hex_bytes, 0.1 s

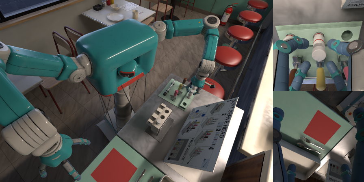R -199 500 116, 0 100 0, 75 0 66, 126, tips 0 -73 123, 72 0 123, 0 72 123, -72 0 123. L 410 736 597, 0 100 0, 10 0 -99, 44, tips 0 28 123, 29 0 123, 0 -29 123, -29 0 123. Base. Camera 1699, 3 79 62, 100 -4 0

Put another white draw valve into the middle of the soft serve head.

8008008008008008000008008008008008008008008008008008008007FD800815800800800D288007D58007D580080080082B80082B800800800800800
